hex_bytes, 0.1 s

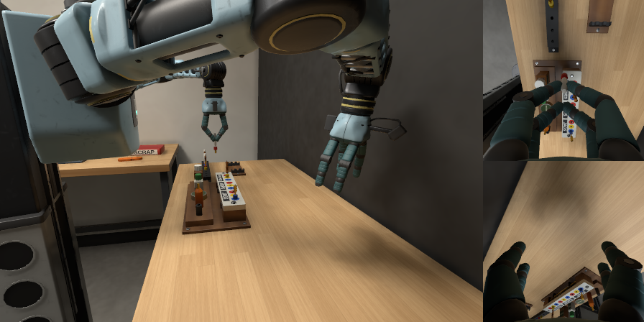R 211 158 487, -11 99 9, -64 0 -76, 110, tips 19 -63 131, 19 63 131, -19 63 131, -19 -63 131. L -94 122 828, 0 100 1, 98 0 18, 3, tips 19 11 131, 19 -9 131, -19 -6 130, -19 5 130. Base. Camera 309, 0 25 97, 100 1 0

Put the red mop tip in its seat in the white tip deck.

8008008008008008000468008008008008008008008008008008008006C084F820800800800FFF800800800800800800800800800800800800800800800
